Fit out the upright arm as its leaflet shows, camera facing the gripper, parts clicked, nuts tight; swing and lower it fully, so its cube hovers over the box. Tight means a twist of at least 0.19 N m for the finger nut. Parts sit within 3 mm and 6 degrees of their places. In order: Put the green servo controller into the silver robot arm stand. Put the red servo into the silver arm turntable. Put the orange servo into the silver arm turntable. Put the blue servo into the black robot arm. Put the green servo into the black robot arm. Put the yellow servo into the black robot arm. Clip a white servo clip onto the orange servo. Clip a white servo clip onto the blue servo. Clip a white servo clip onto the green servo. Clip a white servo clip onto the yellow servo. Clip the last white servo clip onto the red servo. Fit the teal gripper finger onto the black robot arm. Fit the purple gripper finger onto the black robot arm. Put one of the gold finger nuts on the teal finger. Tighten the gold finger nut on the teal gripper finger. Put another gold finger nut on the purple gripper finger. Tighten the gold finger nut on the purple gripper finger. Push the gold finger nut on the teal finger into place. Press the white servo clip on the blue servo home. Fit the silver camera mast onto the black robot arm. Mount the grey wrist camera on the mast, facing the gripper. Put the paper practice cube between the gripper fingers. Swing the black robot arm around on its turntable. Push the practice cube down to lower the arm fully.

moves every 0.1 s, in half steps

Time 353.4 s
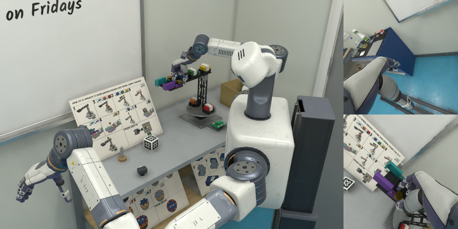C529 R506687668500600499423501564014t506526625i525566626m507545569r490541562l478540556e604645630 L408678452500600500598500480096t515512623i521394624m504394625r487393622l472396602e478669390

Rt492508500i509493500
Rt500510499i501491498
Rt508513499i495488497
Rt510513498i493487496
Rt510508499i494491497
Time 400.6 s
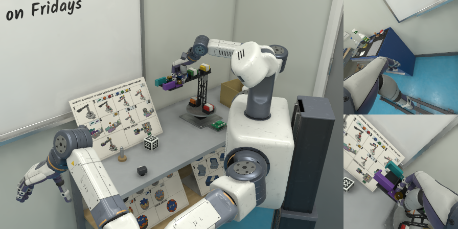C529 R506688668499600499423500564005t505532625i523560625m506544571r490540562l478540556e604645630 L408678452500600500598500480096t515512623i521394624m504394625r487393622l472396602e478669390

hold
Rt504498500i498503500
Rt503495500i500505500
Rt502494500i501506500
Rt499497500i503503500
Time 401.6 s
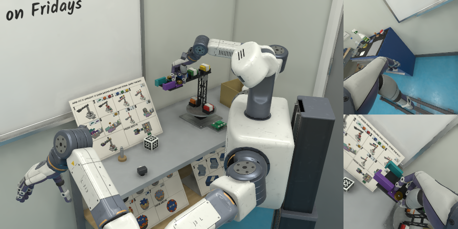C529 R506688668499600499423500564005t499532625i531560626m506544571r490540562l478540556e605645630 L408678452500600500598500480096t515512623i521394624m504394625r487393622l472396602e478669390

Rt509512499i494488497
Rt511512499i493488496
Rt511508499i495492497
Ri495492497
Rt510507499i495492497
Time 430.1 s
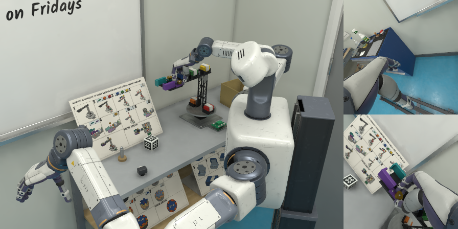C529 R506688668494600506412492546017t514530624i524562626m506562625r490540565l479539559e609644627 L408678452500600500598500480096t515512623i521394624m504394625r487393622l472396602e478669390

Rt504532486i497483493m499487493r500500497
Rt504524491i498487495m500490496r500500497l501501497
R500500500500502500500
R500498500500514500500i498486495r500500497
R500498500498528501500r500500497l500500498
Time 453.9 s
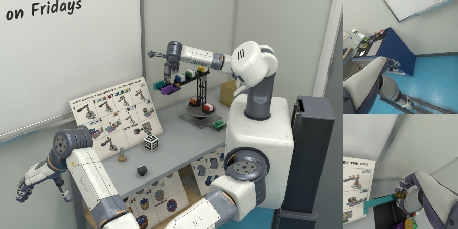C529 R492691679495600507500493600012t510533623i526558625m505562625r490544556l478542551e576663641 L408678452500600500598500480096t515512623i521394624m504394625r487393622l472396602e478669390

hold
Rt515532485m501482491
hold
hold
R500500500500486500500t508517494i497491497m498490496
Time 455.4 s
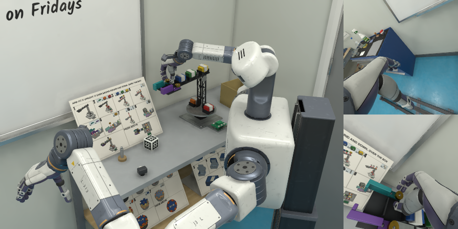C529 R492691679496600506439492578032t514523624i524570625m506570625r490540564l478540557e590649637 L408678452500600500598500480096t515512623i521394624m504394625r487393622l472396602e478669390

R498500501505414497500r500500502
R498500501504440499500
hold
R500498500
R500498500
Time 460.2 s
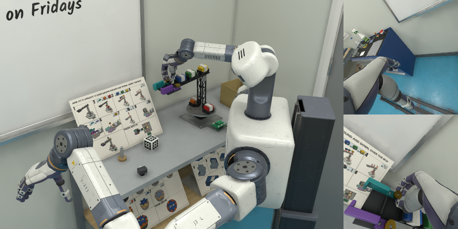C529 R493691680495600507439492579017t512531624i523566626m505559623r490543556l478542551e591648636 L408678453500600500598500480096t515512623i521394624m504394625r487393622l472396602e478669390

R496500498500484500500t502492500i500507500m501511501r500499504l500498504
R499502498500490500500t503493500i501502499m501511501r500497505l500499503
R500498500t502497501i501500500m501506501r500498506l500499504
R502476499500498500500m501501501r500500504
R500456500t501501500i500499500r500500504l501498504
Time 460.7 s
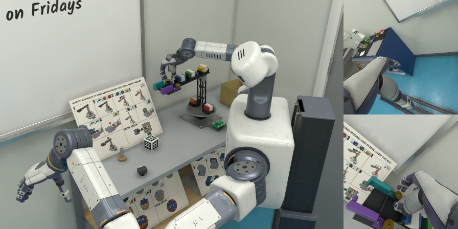C529 R492689679495600507433491574033t514523624i524571626m506571625r490540562l478541555e591647636 L408678452500600500598500480096t515512623i521394624m504394625r487393622l472396602e478669390

R500462500t501501500r500500502
R500484500r500500502l501499503
Rr500500502
hold
hold
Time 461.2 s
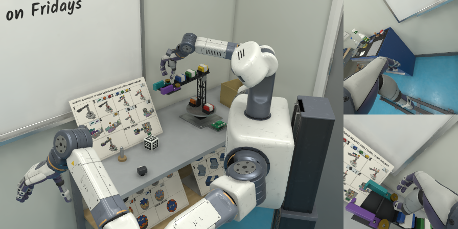C529 R492685680495600507433491574031t515524624i524569625m506570625r490540566l479539559e591648636 L408678452500600500598500480096t515512623i521394624m504394625r487393622l472396602e478669390

Rt500499500i500502501
Rt500492501i499511502m499491494
Rt500479502i496524502m499478478
Rt500469499i494529499m499477463
Rt500472497i493525496m499484459
Rm501494471
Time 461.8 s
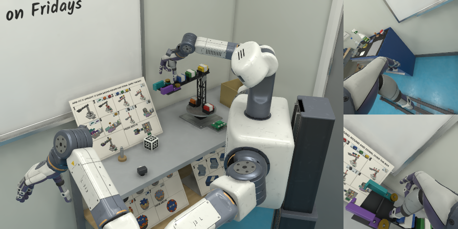C529 R492685679495600507433491574061t515496625i519599626m505545589r490540566l479539559e591648636 L408678452500600500598500480096t515512623i521394624m504394625r487393622l472396602e478669390

Ri498507498m501498489
Ri499502499m501500495
hold
hold
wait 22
R517482501499502496500t500517502i499481502
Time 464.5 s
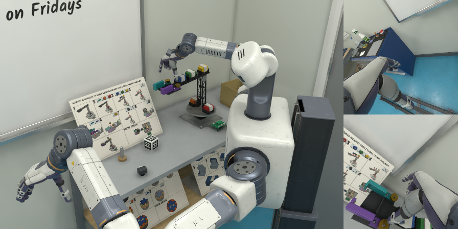C529 R492685679495600507433491574072t515488623i515606623m506544575r490540566l479539559e591648636 L408678452500600500598500480096t515512623i521394624m504394625r487393622l472396602e478669390

R537464502497502492500t500518502
R557460506497504488500i500484501
R563472508497504488500t500511500i500488500
R556494508498504489500t500510500i500495500
R540506507497502492500t500505500i500495500
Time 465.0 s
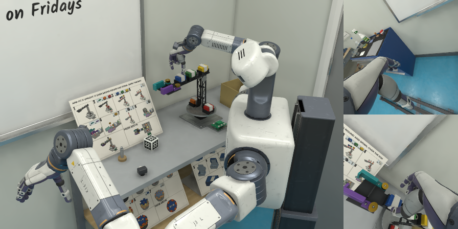C529 R505678681503600505435498576038t515510625i515582625m506544575r490540566l479539559e597642633 L408678452500600500598500480096t515512623i521394624m504394625r487393622l472396602e478669390

R519508504t500504500i500497500
R507504503i501496500
Rt501514498i501485498m500500497r500500498l500500499
Rt501503500i501495500m500500499r500499500l500500501
Rt500499500i499503500r500500501
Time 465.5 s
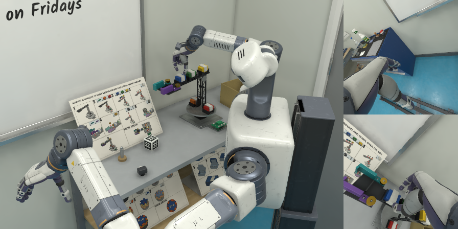C529 R507679681505600504435500576022t515521624i516571624m506544573r490540565l478539559e598641632 L408678452500600500598500480096t515512623i521394624m504394625r487393622l472396602e478669390

R500506500i499509501m500500502r500500501
R499520498m500500501
R499530498i500502500
R500532500
R500522500
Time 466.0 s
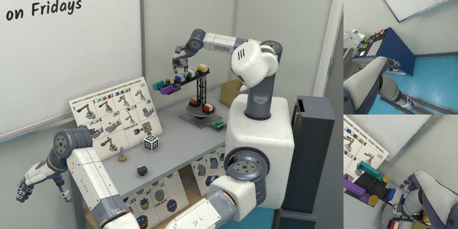C529 R507684681505600504435500576032t515515625i515579625m506544574r490540566l478539560e599641632 L408678452500600500598500480096t515512623i521394624m504394625r487393622l472396602e478669390

R500510500
hold
hold
Rt500506500i500495500
hold
Ri500495500
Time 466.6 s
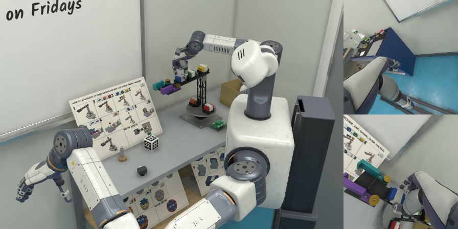C529 R507685681505600504435500576027t515518625i515576625m506544574r490540566l478539560e599641632 L408678452500600500598500480096t515512623i521394624m504394625r487393622l472396602e478669390

Rt500505500i500495500
Rt500499500i500495500
Rt500499500i500498500
Rt501504499i501496499l501500499
Rt501510498i501492498m500500497r500500497l501500497
Rt501513498i501489498
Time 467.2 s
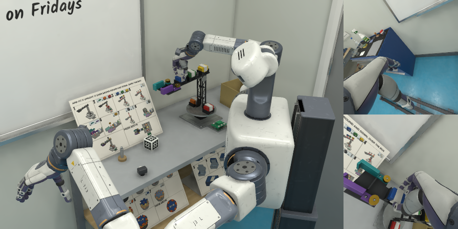C529 R507686681505600504435500576023t515521624i515572625m506544573r490540565l479539558e599641632 L408678452500600500598500480096t515512623i521394624m504394625r487393622l472396602e478669390

Rm500500497r500500497
R500500500i501489498m500500497r500500497l501500497
Rm500500497
Rm500500497r500500497
Rm500500497r500500497l500500498
hold
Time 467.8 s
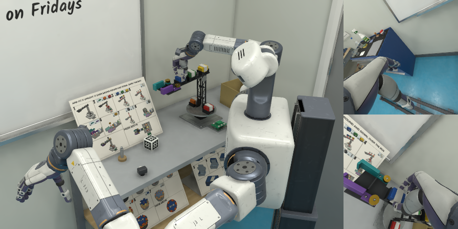C529 R507686681505600504435500576022t515521624i515572625m506544567r490540560l479539554e599641632 L408678452500600500598500480096t515512623i521394624m504394625r487393622l472396602e478669390

Rm500500497r500501497l500500498
hold
Rm500500497l500501498
hold
Rm500501498r500501499
hold
R500500500503500501500l500501499
R500498500r499501499
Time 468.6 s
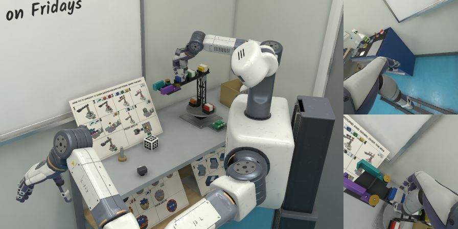C529 R507686681505600505435499576023t515521624i515572625m506545563r490541557l478541551e599641632 L408678452500600500598500480096t515512623i521394624m504394625r487393622l472396602e478669390

hold
hold
R500496500
hold
hold
R500500500
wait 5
Rt500506499i501495499
Rt500499500i500499500
Rt500498500i500502500
Rt500496500i500504500
Rt500494500i500506500m500499503r500499502l500499501
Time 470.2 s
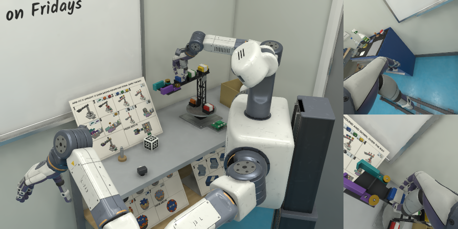C529 R507685681505600505435499576026t515518625i515574625m506545563r490542556l478541551e599641632 L408678452500600500598500480096t515512623i521394624m504394625r487393622l472396602e478669390

Rt500495500m500499507r501497503l501498505
R500500500t500498500m500498507r500499506
Rm500499507r500499504
Rm500500505r500500503l500501504
Rr500500502l500500503
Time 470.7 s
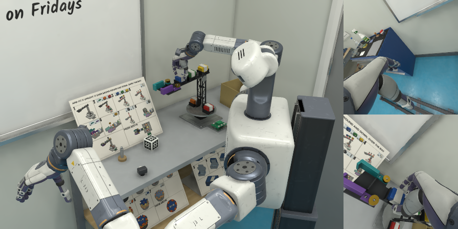C529 R507685681505600505435499576031t515515625i515579625m506543572r490540562l479539556e599641632 L408678452500600500598500480096t515512623i521394624m504394625r487393622l472396602e478669390

R498490497m500501502r500500502l500500503
R492472488500502500500r500500502
R477466469498502501500r500500502
R458476444498502501500r500500502
R443492425498502501500
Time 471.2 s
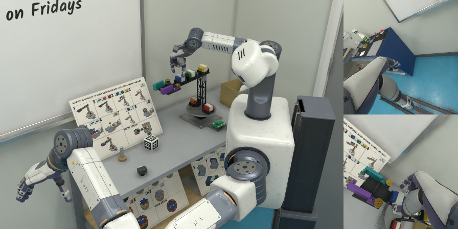C529 R503680675504600504436499577032t515515625i515579625m506544574r490540565l478539559e597642633 L408678452500600500598500480096t515512623i521394624m504394625r487393622l472396602e478669390

R435504413498504501500r500500501
R431512411498504501500
R431518411498504501500
R431526414497506502500
R430536417497506502500
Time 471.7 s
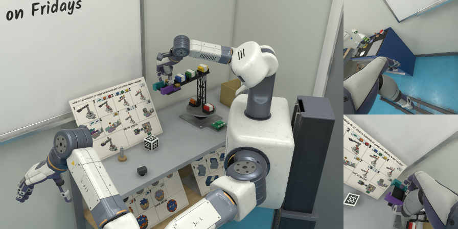C529 R487683654503600503439499579032t515515625i515579625m506544574r490540566l478539559e581656640 L408678452500600500598500480096t515512623i521394624m504394625r487393622l472396602e478669390

R431546421498506501500l500500501
R432554427498506501500e394602496
R434564433498508501500e407580487
R436572439498508501500e421566483
R438580443498508501500
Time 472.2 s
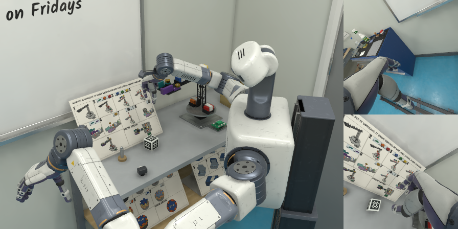C529 R470697636502600501444500583032t515515625i515579625m506544574r490540566l478539560e556681639 L408678452500600500598500480096t515512623i521394624m504394625r487393622l472396602e478669390

R439582447498508501500
R440584449500508500500
R440582449500510500500
R439582447498510501500
R439582447498510501500
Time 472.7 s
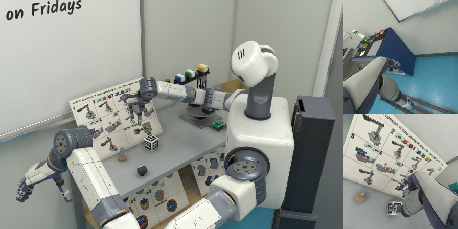C529 R454718623501600500451501587032t515515625i515579625m506544574r490540566l478539560e540695631 L408678452500600500598500480096t515512623i521394624m504394625r487393622l472396602e478669390

R440582449501508502500
R440580449501508502500
R448574455501508502500e455534458
R461564466499506503500
R478544481
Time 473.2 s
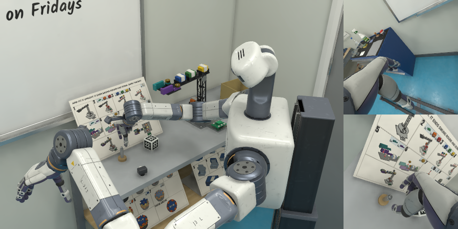C529 R441737612500600500457500590032t515515625i515579625m506544574r490540566l478539560e527705620 L408678452500600500598500480096t515512623i521394624m504394625r487393622l472396602e478669390

R492522491500502500500
R499506498
hold
hold
hold
R500506500t500506500i500494500
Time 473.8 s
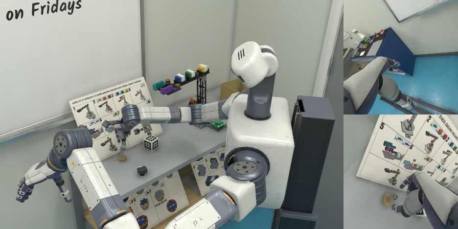C529 R440740611501600500458500591032t515515625i515579625m506544574r490540566l478539560e526707619 L408678452500600500598500480096t515512623i521394624m504394625r487393622l472396602e478669390

R501512497t500512500i500488500
R501516497t500512500i500488500
R501516497501498502500t500503500i500497500l501500499
R499516498t501507498i501493498m500500498r500501498l501500498
R500516500t500501500i500498500m500500501r500501500l501500500
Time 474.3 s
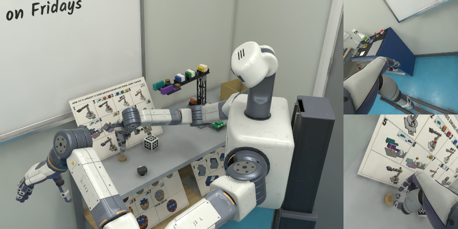C529 R440743610500600500457500590016t515525624i515568625m507544574r490540565l479539559e527708619 L408678452500600500598500480096t515512623i521394624m504394625r487393622l472396602e478669390

R500516500t500505499i500494499m500500499r500500499l500500499
R500516500t500507499i500493499m500500497r500500497l500500498
Rt500501500i499500500m500500501r500500501l500500501
R500504500t500504500i500498500m499500500r500500501l500500501
Rt499496501i499505501m500500502
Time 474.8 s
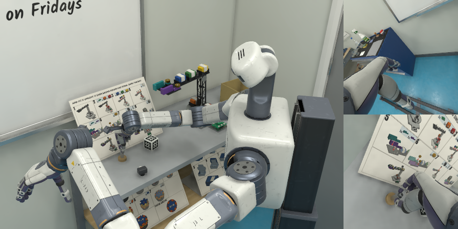C529 R440746610500600500457500590007t515531624i515563625m506543573r490540565l479539559e528709618 L408678452500600500598500480096t515512623i521394624m504394625r487393622l472396602e478669390

Rt500497501m500500501r500500501
Ri500503501
Rt500501500
Rt500506500i500496500
Ri500495500
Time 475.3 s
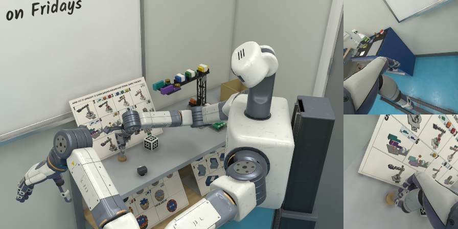C529 R440746610500600500457500590007t515532624i515564625m507543574r490540566l479539559e528709618 L408678452500600500598500480096t515512623i521394624m504394625r487393622l472396602e478669390

Rt500505500i500495500
Rt500505500i501495500
Rt500503499i500496499
Rt501509497i502491497m500500498r500500498l500500499
Rt501514494i502486494m500500497r500500497l500500497
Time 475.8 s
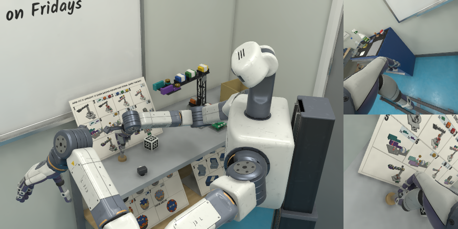C529 R440746610500600500457500590003t515534624i516561625m507544573r490540565l479539559e528709618 L408678452500600500598500480096t515512623i521394624m504394625r487393622l472396602e478669390

Rt501516494i502485494l501500497
Ri502485495m500500497r500500497
Rm500500497r500500497l501501498
Rt502515495m500500497l500500498
Rm500500497r500500497l500500498
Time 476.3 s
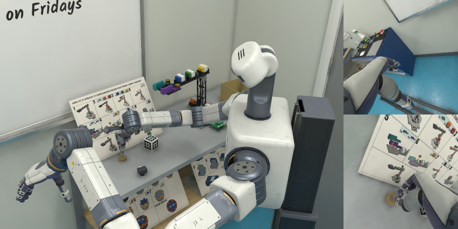C529 R440746610500600500457500590002t515535624i516560625m507544569r490540561l479540555e528709618 L408678452500600500598500480096t515512623i521394624m504394625r487393622l472396602e478669390

R500490500m500500497l500500498
R500474500m500500497r500501497l500501498
R504448502
R509426506500496500500m500500497l500501498
R522406514500490500500r499501498e509460532
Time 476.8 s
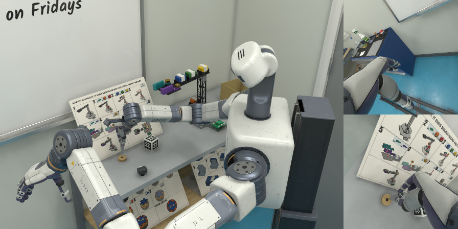C529 R441735611499600500455499589002t515535624i516560625m507544564r491541557l479541552e527706620 L408678452500600500598500480096t515512623i521394624m504394625r487393622l472396602e478669390

R537398523499484498500e526454543
R551398533499480498500m500501499r499501499l500501499e543448551
R562404538499476498500
R566410542500474500500r500502499
R571412546500470500500
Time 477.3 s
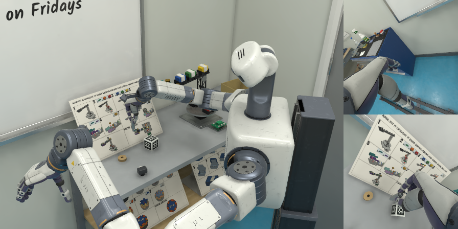C529 R455711620500600500439500579003t515535624i516560625m507545563r490543556l478542551e539694631 L408678452500600500598500480096t515512623i521394624m504394625r487393622l472396602e478669390

R574416547501470497500
R574418547501472497500
R575418548501474497500
R575418548499474498500
R575418548499476498500
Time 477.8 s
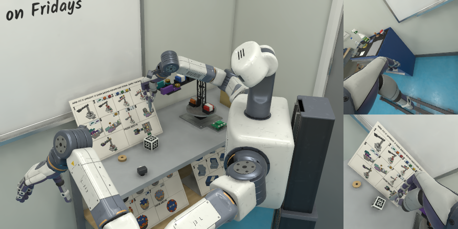C529 R473690631501600501422500563003t515535624i516560625m507545563r490543555l478542551e562677641 L408678452500600500598500480096t515512623i521394624m504394625r487393622l472396602e478669390

R576416546499478498500
R576416546501480497500e620360485
R576414546501482497500e613374471
R575418548499484498500
R574422554499484498500
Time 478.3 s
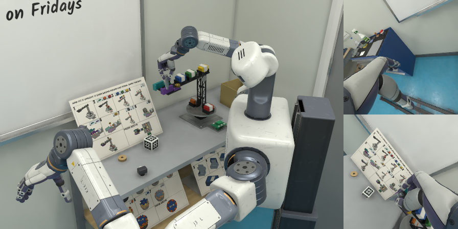C529 R492670643503600502413502549003t515535624i516560625m507545563r490543555l478542551e589647637 L408678452500600500598500480096t515512623i521394624m504394625r487393622l472396602e478669390

R575432563501484497500
R576440572501486497500
R575456580501488497500
R571472589501488497500
R564492597502490499500
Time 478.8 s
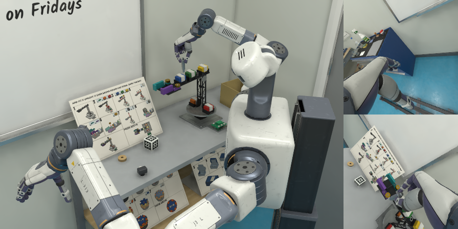C529 R511658662504600503408503539003t515535624i516560625m507545563r490543555l478542551e602642630 L408678452500600500598500480096t515512623i521394624m504394625r487393622l472396602e478669390

R559508603502492499500
R554522606
R549530607501496497500
R544536605
R541540602502496499500
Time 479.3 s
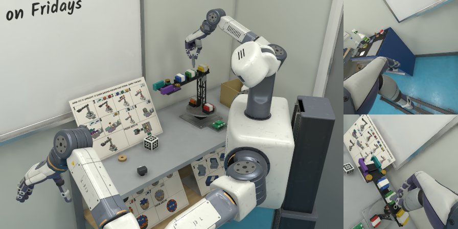C529 R523664688505600503406504535003t515535624i516560625m507545563r490543555l478542551e602645631 L408678452500600500598500480096t515512623i521394624m504394625r487393622l472396602e478669390

R534546583
R526552557
R513540527
R505520511502500499500
hold
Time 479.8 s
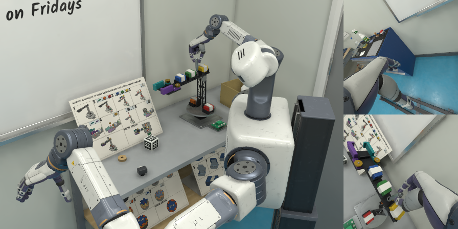C529 R528673699505600504406504534003t515535624i516560625m507545563r490543555l478542551e600648633 L408678452500600500598500480096t515512623i521394624m504394625r487393622l472396602e478669390

R499500498502500499500
hold
hold
R500500500
R500504500501500504500
R502510499502500506500
